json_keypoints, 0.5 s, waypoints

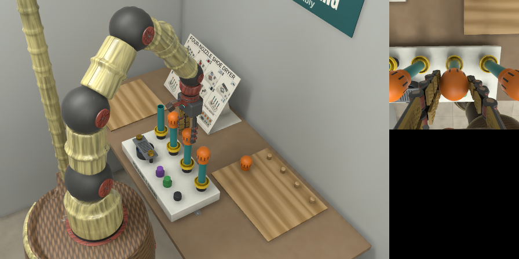R 419 314 997, 0 0 -100, 26 -97 0, 47. Base. Camera 27 -809 2144, 25 68 -69, 95 -31 4
{"arm": {"points": [419.5, 314.2, 1116.7, 410.7, 346.6, 996.6, 428.1, 281.5, 996.7]}, "base": [0.0, 0.0, 0.000]}

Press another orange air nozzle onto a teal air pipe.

{"arm": {"points": [417.9, 313.3, 1115.2, 407.0, 351.7, 995.1, 427.7, 273.9, 995.3]}, "base": [0.2, 0.0, 0.000]}
